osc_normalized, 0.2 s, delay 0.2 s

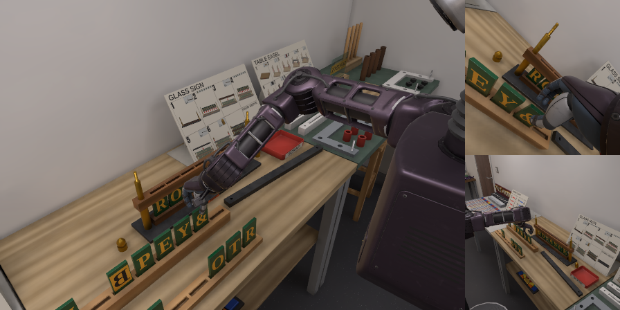R 544 -28 123, 4 -2 -100, 99 -12 4, 28, tips 13 19 105, 20 59 105, 6 60 105, -9 34 55, -18 33 50. Base. Camera 85 403 729, 50 -65 -58, -80 -61 -1

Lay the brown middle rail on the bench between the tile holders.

[0.000, 0.000, 0.000, 0.000, 0.000, 0.000, 0.30, 0.000, 0.000, 0.000, 0.000, 0.000, 0.000, 0.000, 0.000, 0.000, 0.000, 0.000, 0.000, 0.000, 0.000, 0.000, 0.000, 0.000, 0.000]
